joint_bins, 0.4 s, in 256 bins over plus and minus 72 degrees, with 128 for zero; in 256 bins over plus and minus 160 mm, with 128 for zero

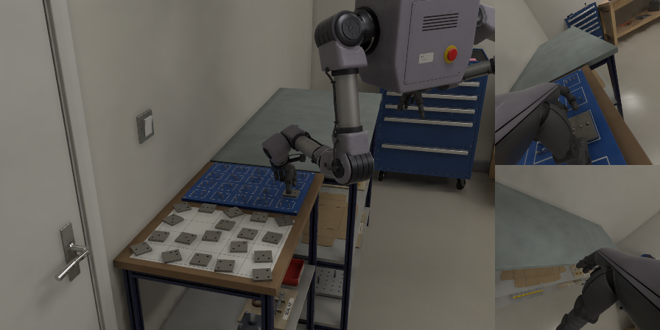R joints -41 69 129 16 -45 58, 363 -402 196, 0 0 -100, 100 0 0, 96, tips 15 -12 123, 26 105 124, 5 106 125, -16 106 122, -40 102 103. L joints -23 3 116 30 -70 -38, 297 197 29, -12 -9 -99, -79 61 4, 32, tips 15 -14 110, 24 -78 111, 5 -44 64, -12 -43 56, -28 -40 52. Torso joints 653. Base. Camera -1032 1054 809, 82 -42 -40, -47 -88 -2

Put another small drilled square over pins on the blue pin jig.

129 127 128 129 127 126 255 128 128 128 128 128 128 128 128 128 128 128 128 128 128 128 123 139 133 130 137 146 99 128 129 130 128 127 130 128 128 132 128 128 132 128 129 131 128 128 128 128
